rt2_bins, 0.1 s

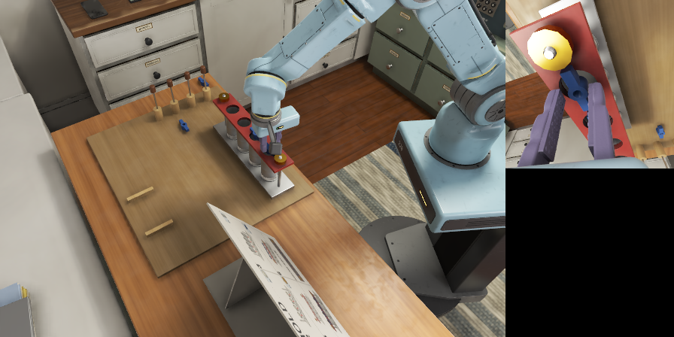R 572 30 997, 0 1 -100, 94 34 0, 25. Camera 640 693 1703, -4 -64 -76, -100 7 -2

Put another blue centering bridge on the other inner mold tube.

0 129 127 136 130 129 143 167
